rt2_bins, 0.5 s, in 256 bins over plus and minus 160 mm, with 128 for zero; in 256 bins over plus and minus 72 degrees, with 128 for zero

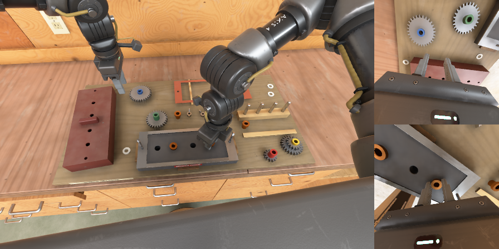R 363 -132 60, 0 0 -100, 65 -76 0, 25. L 588 142 144, 0 0 -100, -100 5 0, 38. Base. Head -9 57. Camera 120 -11 564, 54 -9 -84, -16 -99 0

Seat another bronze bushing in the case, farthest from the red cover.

0 128 128 126 128 128 128 254 128 128 128 128 128 128 166 128 128 128 128 128
